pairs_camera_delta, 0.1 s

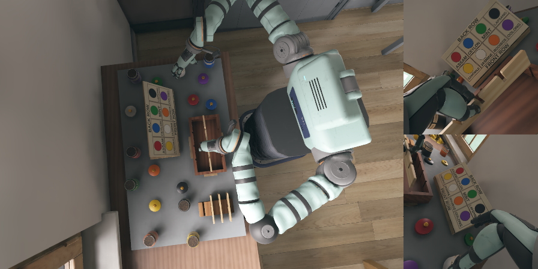R -62 -262 985, 0 14 99, -81 57 -8, 81, tips 13 -10 103, 18 89 104, 3 90 105. L 25 49 993, 0 14 99, 99 -13 2, 1, tips 12 -32 104, 17 -46 105, 3 -46 105. Base. Camera 1105, 0 -14 -99

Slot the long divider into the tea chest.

L: position x=+0 y=+1 z=+6 rotation rx=+0.5 ry=-2.1 rz=+1.1 grip=-1 thumb thumb_x=+1 thumb_y=-13 thumb_z=-5 index index_x=+0 index_y=+9 index_z=-4 middle middle_x=+0 middle_y=+4 middle_z=-2 | base forward=+0 left=+0 turn_left=+0.0
